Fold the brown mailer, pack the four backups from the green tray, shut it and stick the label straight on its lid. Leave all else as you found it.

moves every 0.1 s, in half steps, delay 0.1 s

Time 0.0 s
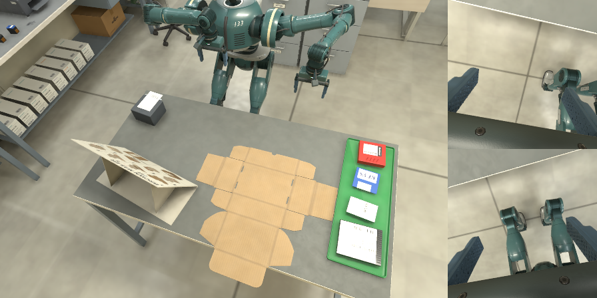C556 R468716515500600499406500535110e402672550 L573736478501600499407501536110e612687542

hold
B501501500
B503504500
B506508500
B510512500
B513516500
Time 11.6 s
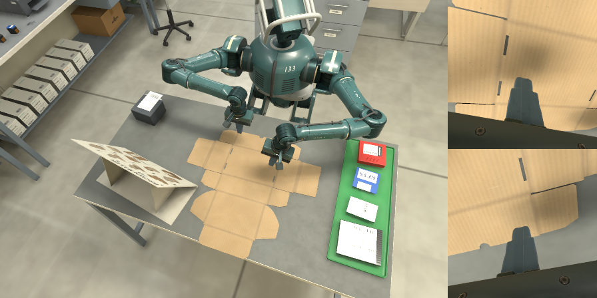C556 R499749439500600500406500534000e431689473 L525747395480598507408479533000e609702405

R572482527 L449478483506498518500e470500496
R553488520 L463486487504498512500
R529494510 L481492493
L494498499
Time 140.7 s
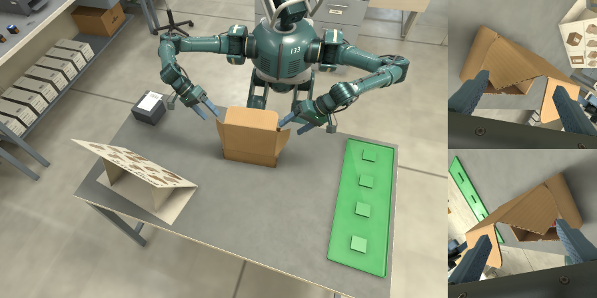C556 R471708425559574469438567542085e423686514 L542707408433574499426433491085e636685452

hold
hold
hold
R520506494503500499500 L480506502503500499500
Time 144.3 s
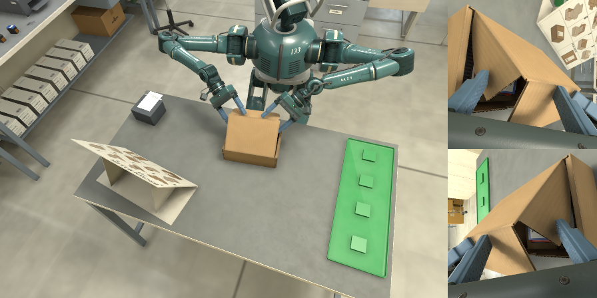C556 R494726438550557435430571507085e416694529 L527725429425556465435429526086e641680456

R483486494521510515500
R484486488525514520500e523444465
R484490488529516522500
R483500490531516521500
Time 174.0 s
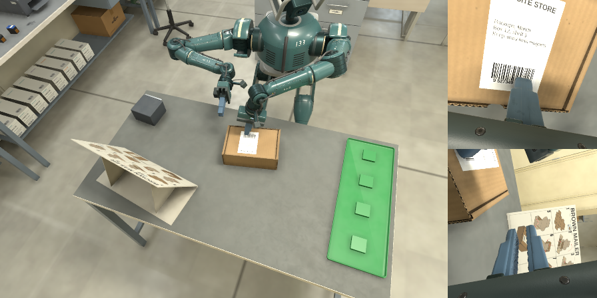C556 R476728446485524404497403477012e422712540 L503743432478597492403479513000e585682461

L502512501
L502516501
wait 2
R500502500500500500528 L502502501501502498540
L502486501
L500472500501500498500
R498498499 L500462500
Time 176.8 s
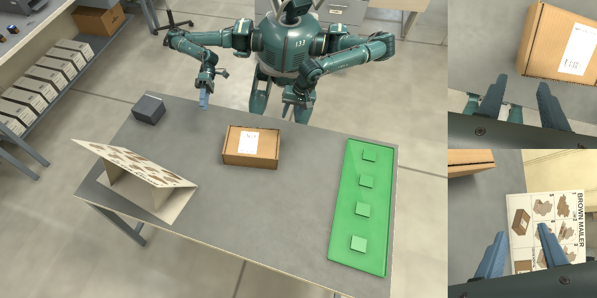C556 R459717446486542410494409458040e421708553 L546715428478597493403479514040e624669465

hold
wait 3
L502500501
hold
hold
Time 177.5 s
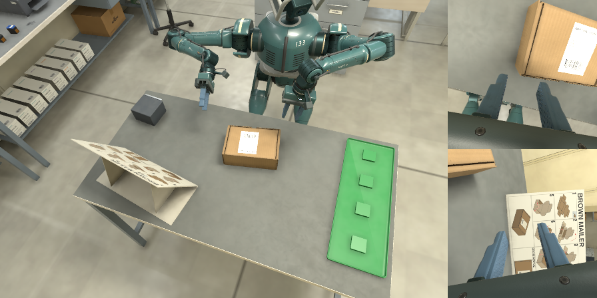C556 R459717446486542410494409458040e421708553 L546715428478597493403479514040e624669465

done
